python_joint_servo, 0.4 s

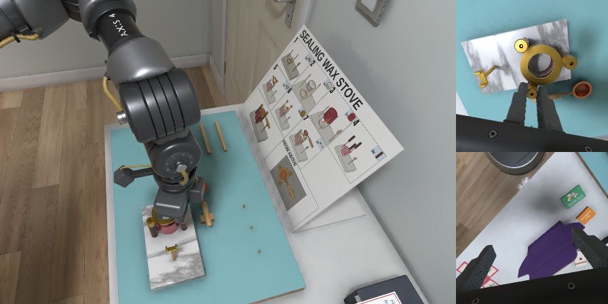R joints 148 12 -128 111 -49 45 -152, 451 -124 362, 0 0 -100, 36 93 0, 110. L joints 106 43 -118 116 -70 4 146, 469 307 113, 0 0 -100, 24 97 0, 15. Torso joints 720. Base. Camera 512 15 663, 9 62 -78, 100 -9 4
right.servo_j([2.584, 0.214, -2.234, 1.942, -0.847, 0.780, -2.659])
right.gripper.move(0.110)
left.servo_j([1.855, 0.751, -2.051, 2.020, -1.229, 0.066, 2.556])
left.gripper.move(0.015)
torso.move(0.720)
base.move(0.000, 0.000, 0.000)

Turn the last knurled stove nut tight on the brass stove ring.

right.servo_j([2.583, 0.216, -2.235, 1.944, -0.846, 0.778, -2.659])
left.servo_j([1.881, 0.740, -2.098, 2.025, -1.192, 0.070, 1.619])
left.gripper.move(0.008)
